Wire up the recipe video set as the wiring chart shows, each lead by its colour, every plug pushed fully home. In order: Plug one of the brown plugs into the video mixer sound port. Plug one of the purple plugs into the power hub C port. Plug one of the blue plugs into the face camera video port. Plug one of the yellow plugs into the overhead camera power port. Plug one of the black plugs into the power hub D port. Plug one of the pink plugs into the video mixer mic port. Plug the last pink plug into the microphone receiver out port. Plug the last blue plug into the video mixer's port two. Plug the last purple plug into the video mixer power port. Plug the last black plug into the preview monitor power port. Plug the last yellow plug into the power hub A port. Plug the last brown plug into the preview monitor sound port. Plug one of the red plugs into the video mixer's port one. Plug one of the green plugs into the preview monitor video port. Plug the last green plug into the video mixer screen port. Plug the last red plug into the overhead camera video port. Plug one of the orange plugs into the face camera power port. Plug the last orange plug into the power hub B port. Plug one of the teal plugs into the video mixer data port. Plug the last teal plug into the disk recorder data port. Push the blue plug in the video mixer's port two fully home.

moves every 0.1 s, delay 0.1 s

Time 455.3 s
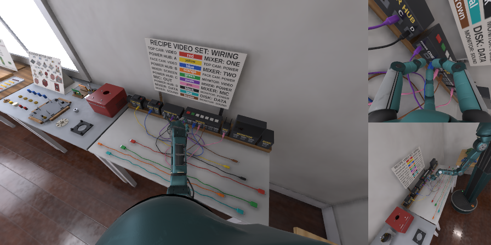C550 R503674391542550576588457480018t500482652i514508652m485509652e497648278 E482550

R530503470500519500500
R529504470499519500500
R529504470499519500500
R529505470499518500500
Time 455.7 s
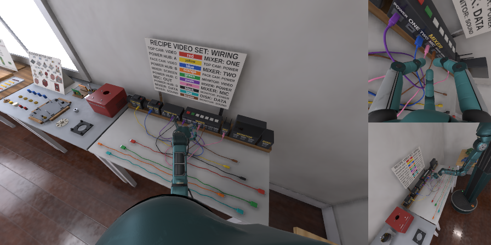C550 R517676378560551561580458457020t500481653i515509652m484509652e498651270 E482550

R530506470499518500500
R530505470500519500500
R529506470500519500500
R528506471500519500500
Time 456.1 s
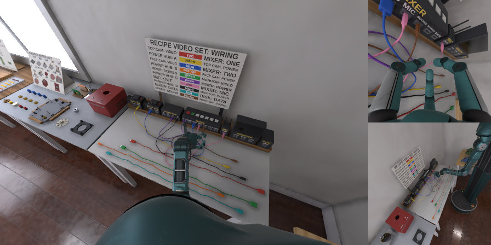C550 R530678364574552543566458438020t500481653i515509652m484509652e499653263 E482550

R528507471499519500500
R528507471499518499500
R527508471499518499500
R527508471500519500500
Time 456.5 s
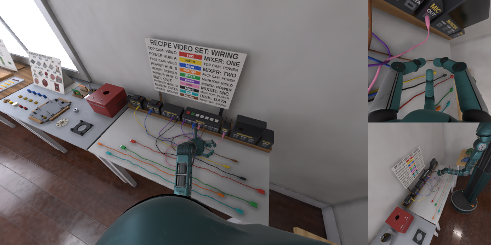C550 R543681351583552521546457422020t500481653i515509652m484509652e500654260 E482550

R527509472500519500500
R526510472500518500500
R526511472500518499500
R525513473499518499500
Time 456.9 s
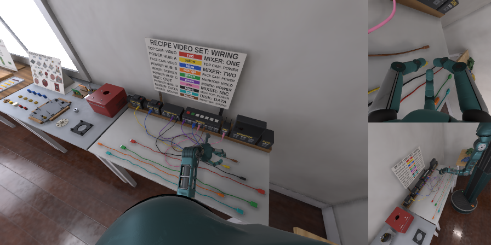C550 R555685338585552497523457413020t500481653i516509652m484509652e501654259 E482550

R524513474499518500500
R520513478500516500500
R516512483500513500500
R511509488500508500500
